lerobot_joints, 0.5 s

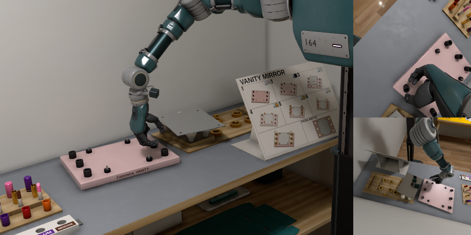R joints 78 90 -120 86 92 -54 -4, 257 -536 114, -68 -1 -73, 73 0 -68, 31, tips 15 24 125, 24 70 125, 6 70 125, -10 40 66, -21 39 60. Torso joints 858. Base. Camera 1014 718 677, -53 -79 -32, -82 57 -7
{"j1.pos": 77.6, "j2.pos": 89.7, "j3.pos": -119.9, "j4.pos": 86.3, "j5.pos": 91.8, "j6.pos": -53.6, "j7.pos": -4.4, "grip.pos": 33, "thumb_x.pos": 14.9, "thumb_y.pos": 23.7, "thumb_z.pos": 124.5, "index_x.pos": 23.7, "index_y.pos": 70.4, "index_z.pos": 125.2, "middle_x.pos": 6.5, "middle_y.pos": 70.0, "middle_z.pos": 125.0, "ring_x.pos": -9.7, "ring_y.pos": 40.0, "ring_z.pos": 66.0, "little_x.pos": -21.2, "little_y.pos": 39.3, "little_z.pos": 59.6, "t1.pos": 858.0, "forward.pos": 0.0, "left.pos": 0.0, "turn_left.pos": 0.0}

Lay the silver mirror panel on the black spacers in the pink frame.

{"j1.pos": 69.9, "j2.pos": 88.4, "j3.pos": -123.3, "j4.pos": 106.6, "j5.pos": 59.9, "j6.pos": -69.0, "j7.pos": -9.7, "grip.pos": 33, "thumb_x.pos": 14.7, "thumb_y.pos": 23.7, "thumb_z.pos": 124.5, "index_x.pos": 23.7, "index_y.pos": 69.7, "index_z.pos": 125.1, "middle_x.pos": 6.5, "middle_y.pos": 70.2, "middle_z.pos": 125.1, "ring_x.pos": -9.8, "ring_y.pos": 40.1, "ring_z.pos": 66.4, "little_x.pos": -21.2, "little_y.pos": 39.3, "little_z.pos": 60.2, "t1.pos": 858.0, "forward.pos": 0.1, "left.pos": 0.0, "turn_left.pos": 0.0}
